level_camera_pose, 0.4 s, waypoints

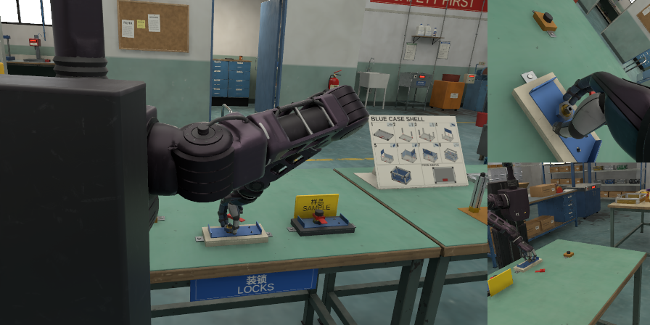R -14 468 915, 1 100 -1, -53 2 85, 37, tips 13 14 104, 20 64 105, 6 64 105, -9 34 56, -18 33 50. Base. Camera 504, 2 30 95, 100 -5 0
R497617479501600499447502585037t500500500i500500500m500500500r500500500l500500500 B500500500

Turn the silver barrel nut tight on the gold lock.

R496617479501600500418500557037t500499500i500501500
